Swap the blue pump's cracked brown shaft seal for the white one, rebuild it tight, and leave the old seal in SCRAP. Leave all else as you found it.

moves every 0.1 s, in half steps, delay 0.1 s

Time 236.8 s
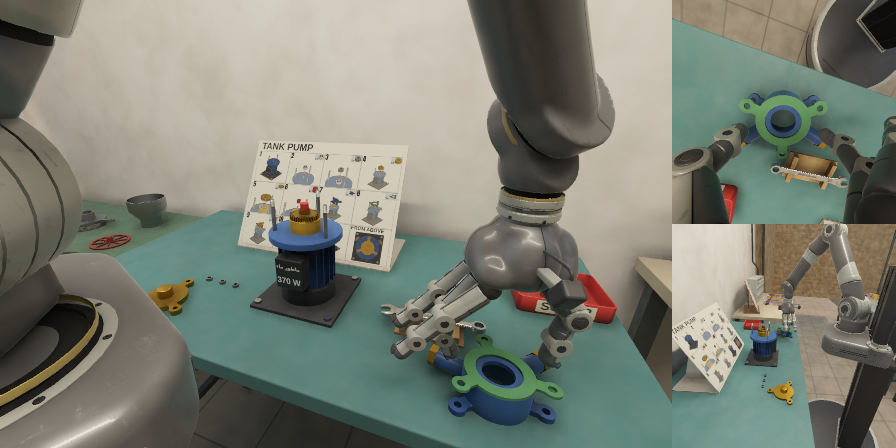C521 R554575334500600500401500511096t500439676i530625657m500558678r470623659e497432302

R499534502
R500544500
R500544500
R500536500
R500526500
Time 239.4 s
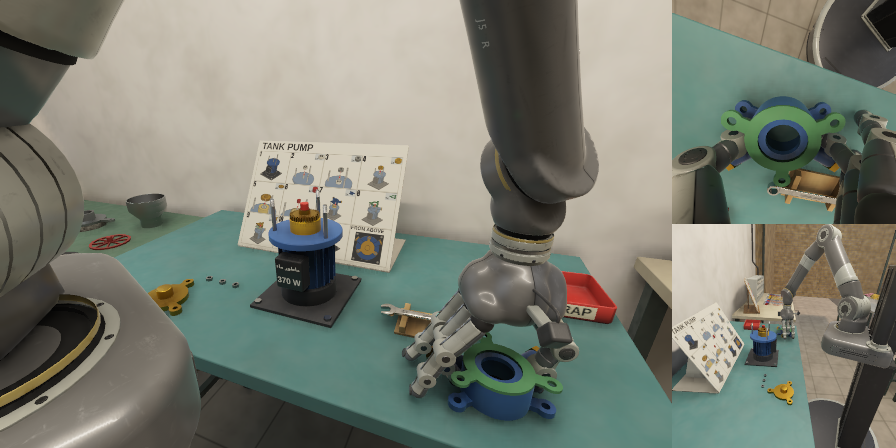C521 R554584334500600500401500511074t500448676i530598675m500546678r470603673e503436304

R482402515500506500500
R474402526500506500500
R464408534500506500500
R458418539500506500500
R455424544500506500500
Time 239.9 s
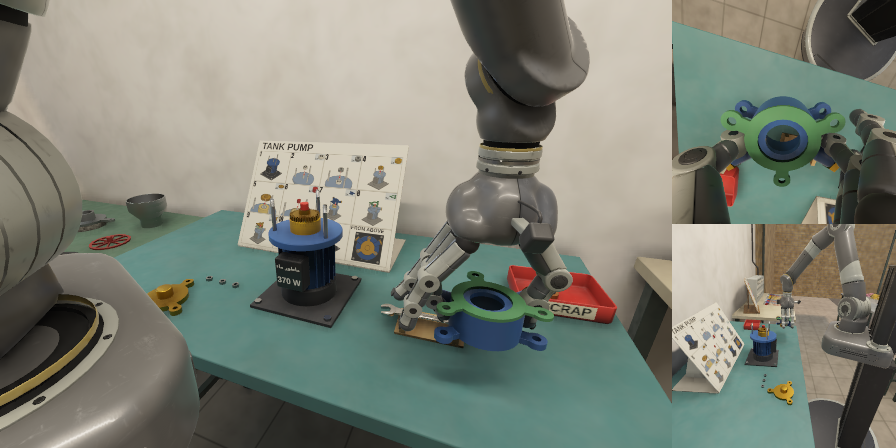C521 R548561340500600500401500516074t500448676i530594676m500546678r470603674e485425302

R451430546499508502500
R446436550500508503500
R443440553502508501500
R441444554500508500500
R438448557500508500500
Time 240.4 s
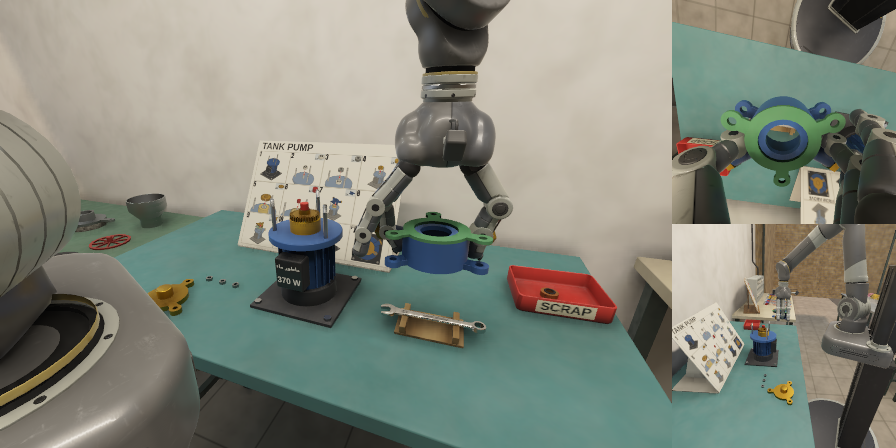C521 R534544353500600501403500523074t500448676i530594676m500546678r470603674e468420302

R437454558502506501500
R437458558502506501500
R437462558502508501500
R436464560502508501500
R435468562500506500500
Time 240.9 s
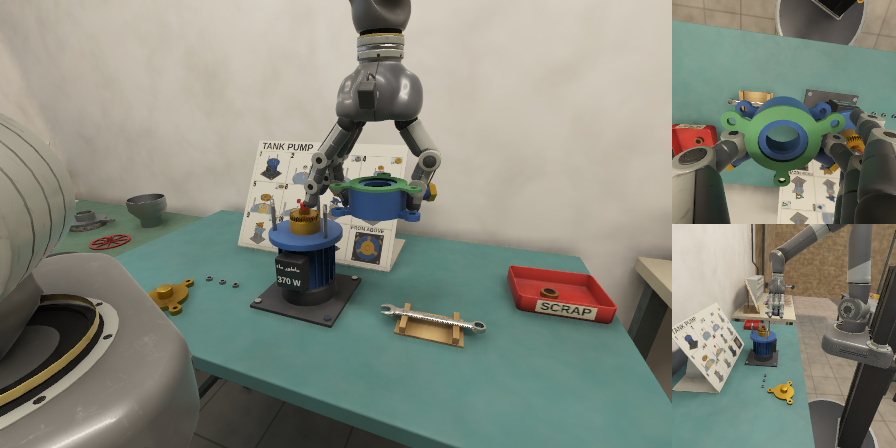C521 R516533369501600501405500531074t500448676i530594676m500546678r470603674e458418302

R433472561500506500500
R432478562502506501500
R432482562502506501500
R433492561
R438504557502504501500
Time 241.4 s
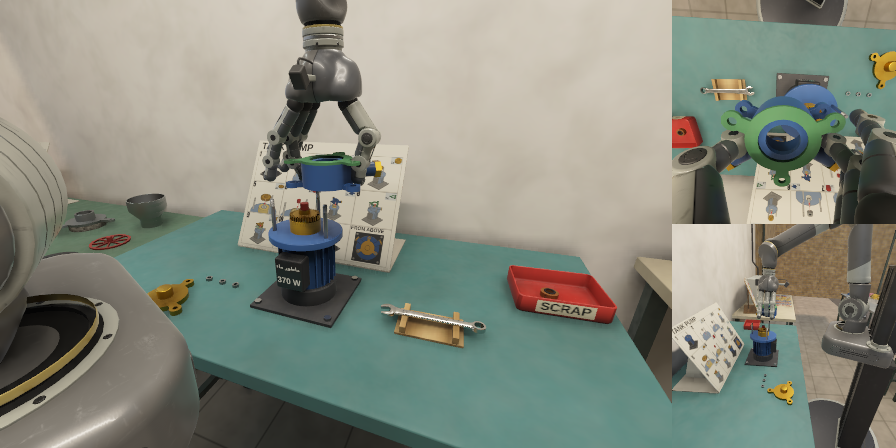C521 R497527387501600501407501537074t500448676i530594676m500546678r470603674e457418305

R458522536
R481530516
R496518502
Rt500522497m500467492
R500492497
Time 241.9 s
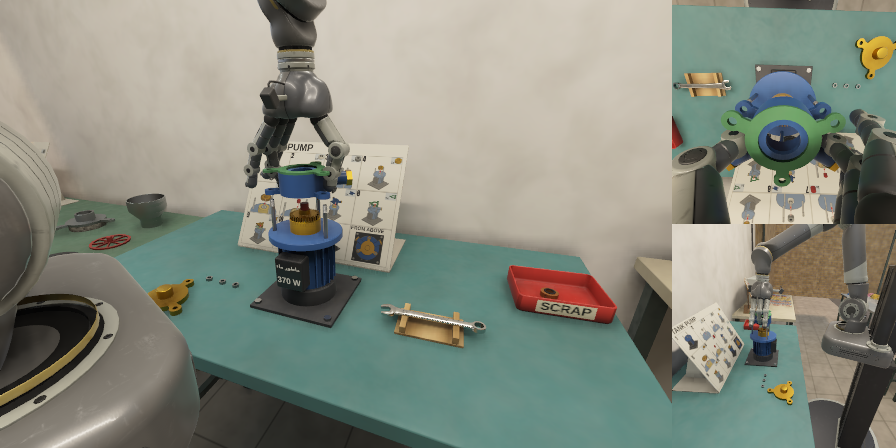C521 R488534396501600501408500539074t500448676i530594676m500546678r470602674e461420311

R501492498500500500500
hold
hold
hold
hold
hold
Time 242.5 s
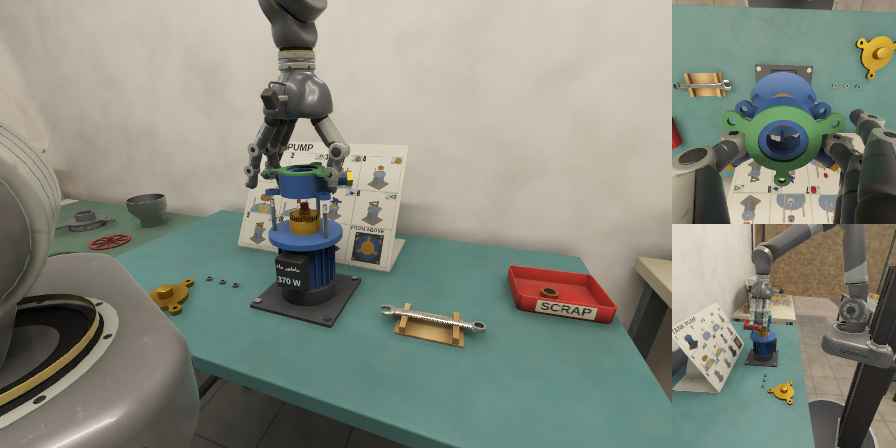C521 R488534396501600501408500539074t500448676i530594676m500546678r470603674e461420311

R500498497
R499502494502500501500
R500504497
R501502498
R498502499
R498502499
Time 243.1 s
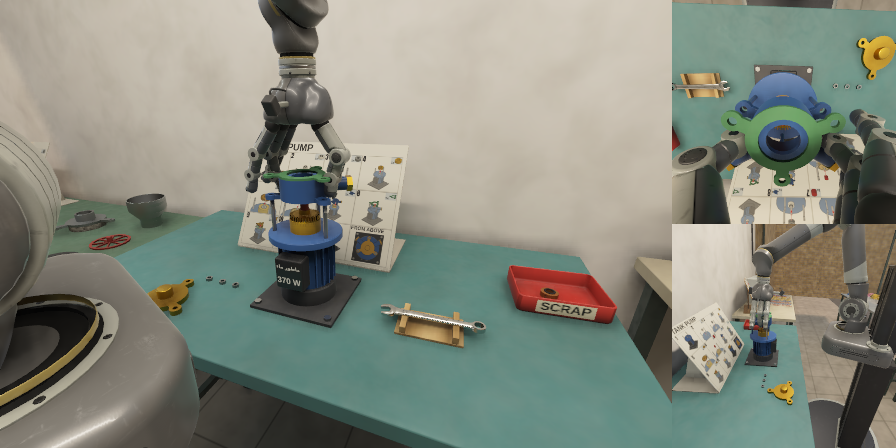C521 R488536395500600502408499539074t500448676i530594676m500546678r470602674e462420311

hold
hold
hold
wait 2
R501502498
R501508498
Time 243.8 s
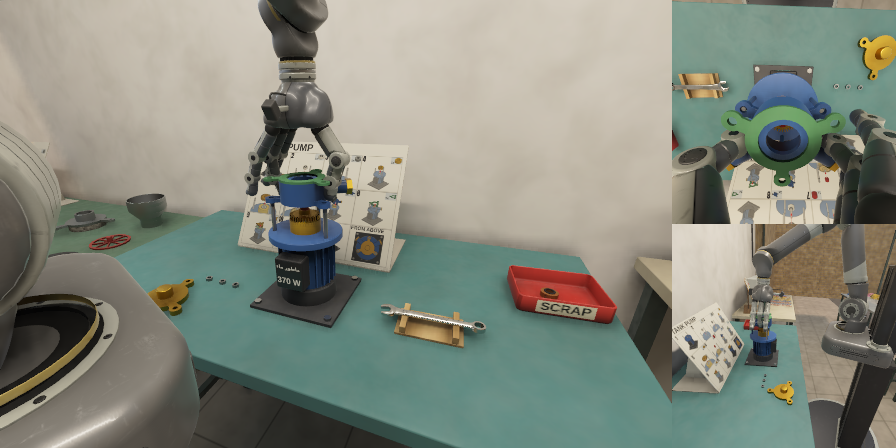C521 R488537395500600502408499539074t500448676i530594676m500546678r470602674e462420311

R500508500
R500504500
hold
hold
R498492499
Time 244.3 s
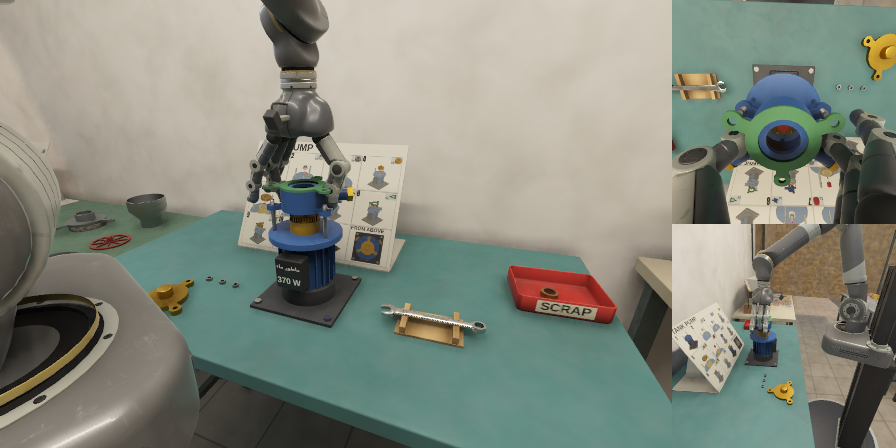C521 R488541395500600502408499539074t500448676i530594676m500546678r470602674e464420313

hold
hold
hold
R501502498
R501510498
R500514497
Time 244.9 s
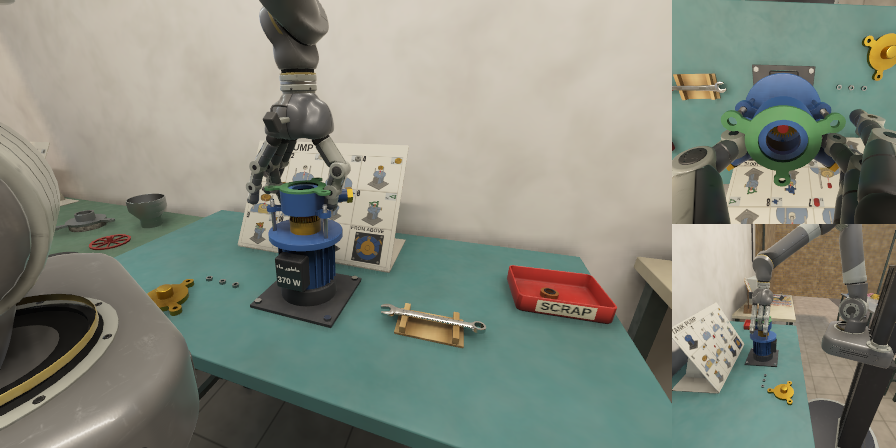C521 R488542395500600502408499539074t500448676i530594676m500546678r470602674e464421313

R498514499
R498510499
R501506498
R500500497
hold
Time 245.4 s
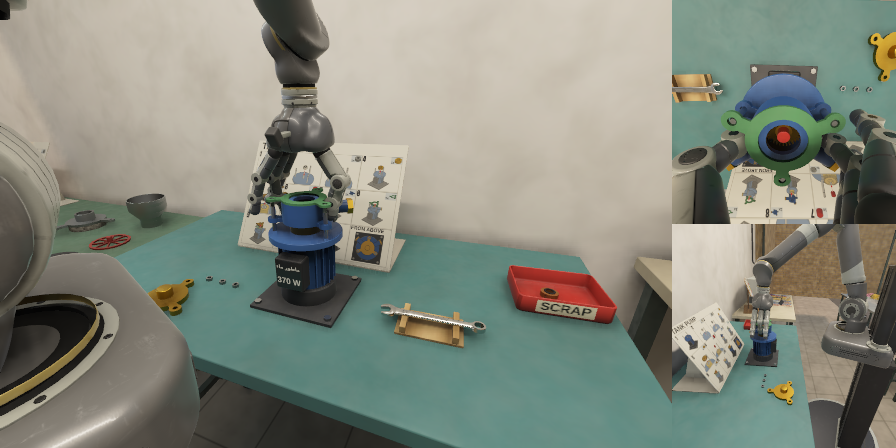C521 R488547395500600502408499539074t500448676i530594676m500546678r470603674e466421315

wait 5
R500490497
hold
hold
hold
R498504499
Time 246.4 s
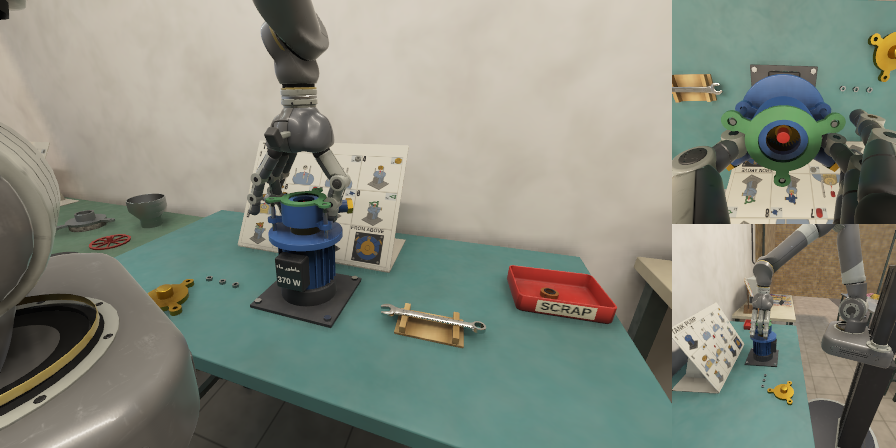C521 R488547395500600502408499539074t500448676i530594676m500546678r470603674e466421315

R498514499
R500516500
R500510500
R498502499
R500496497
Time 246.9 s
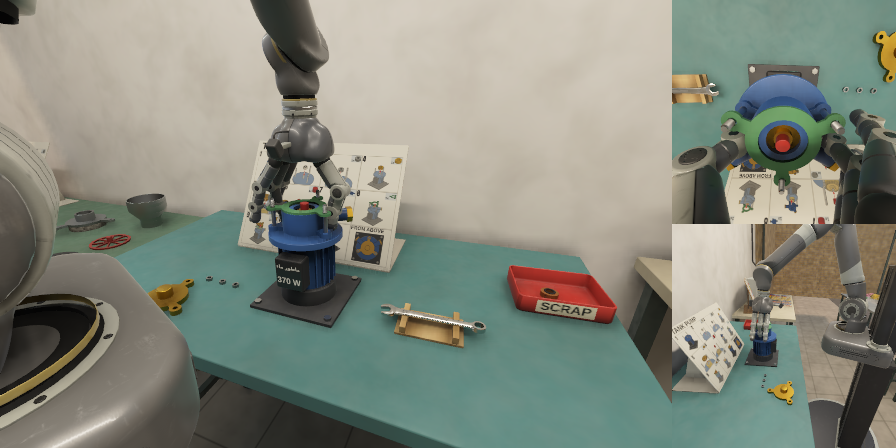C521 R488551395500600502408499538074t500448676i530594676m500546678r470602674e468423317

hold
hold
R500500500t500516498m500475495r500503498
Rt500506500m500491499r500502499
Rt500499500m500501500r500501500
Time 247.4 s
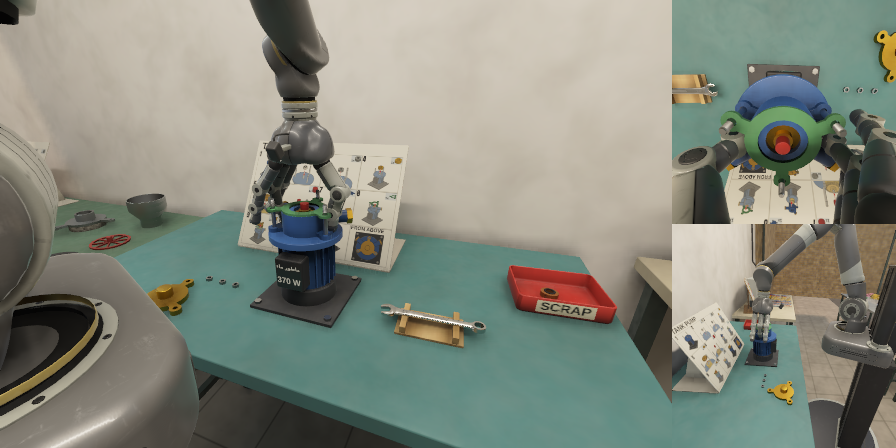C521 R488552395500600502408499539075t500448676i530594676m500547678r470602674e469423317

Rt500498500m500502500
Rt500497500m500503500
Rt500496500m500504500r500499500
Rt500488500i500513493m500514500r500511493
R500498500t500486500i500522488m500516500r500516489
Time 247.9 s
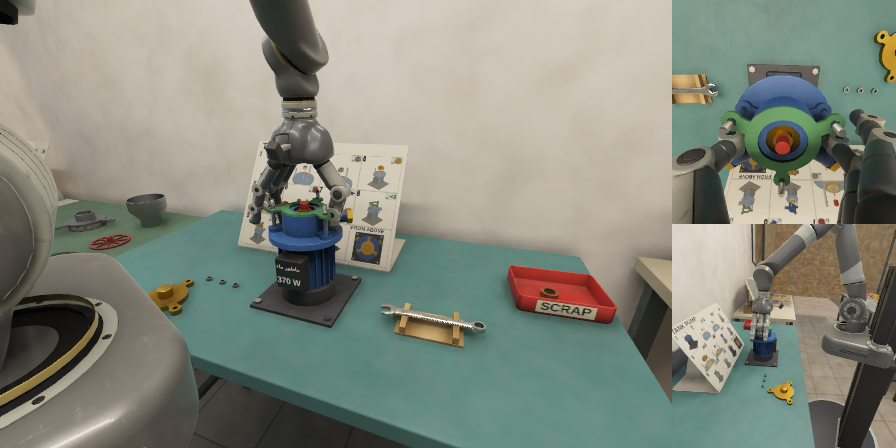C521 R488552395500600502408499539083t500444676i530594676m500551678r470602674e469423317

R498494499t500490500m500510500r500517488
R498488499t500498500i500513492m500502500r500511491
R497474500i500511492r500505495
R497460500r500505496
R497448500i500506495
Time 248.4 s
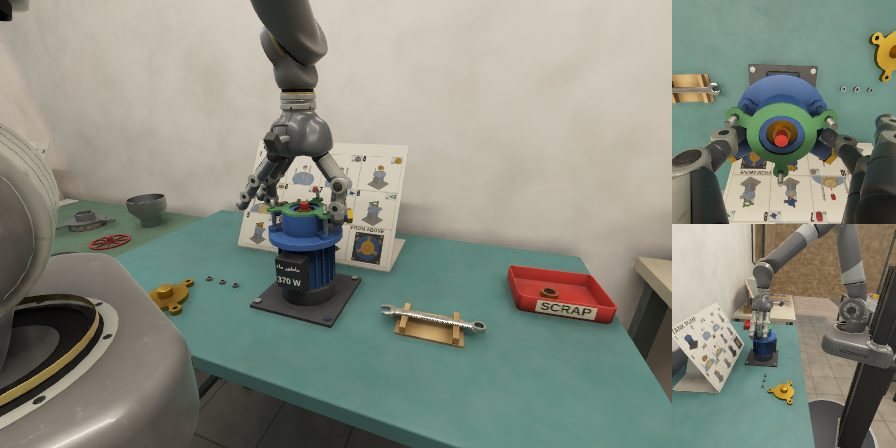C521 R487546395500600502408499539104t500435676i530622659m500562678r470618663e466421315

R500444500
R500464500499500502500r500505496
Rr500504496
hold
hold
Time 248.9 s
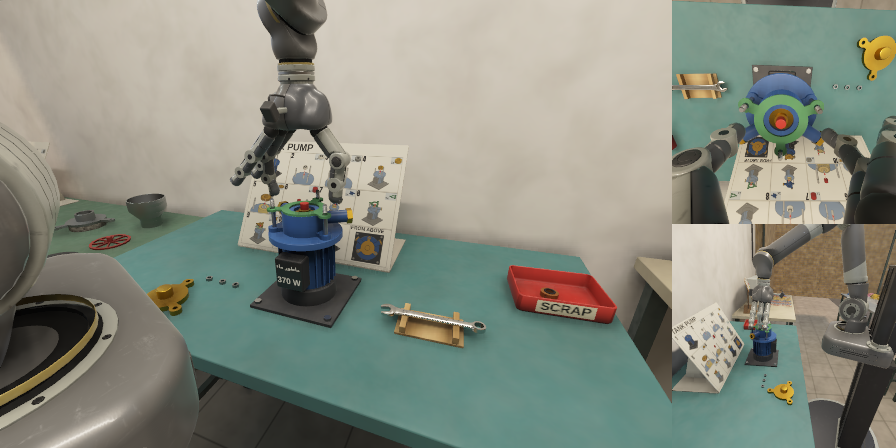C521 R487538395500600502408499538104t500435676i530624657m500562678r470624658e462420311

hold
hold
hold
R502502501
hold
R500500500
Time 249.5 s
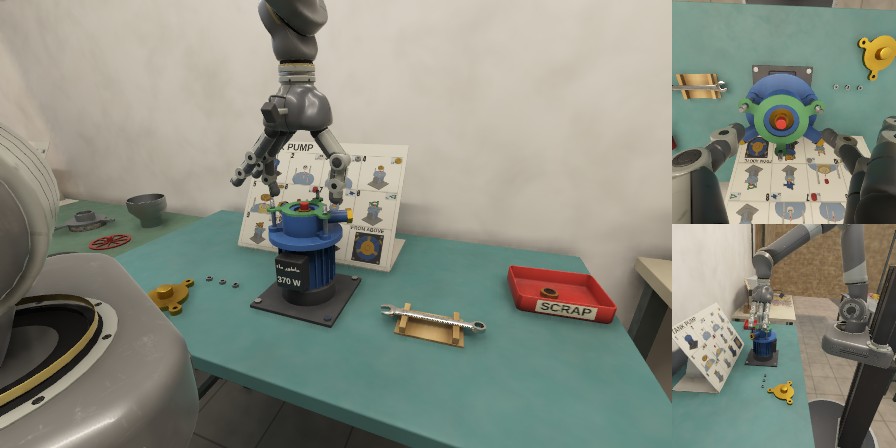C521 R487539395500600502408499539104t500435676i530624657m500562678r470625656e463420312

hold
hold
R475482497t500508500m500492500
R443466494t500512500m500489500
R414468491m500489500
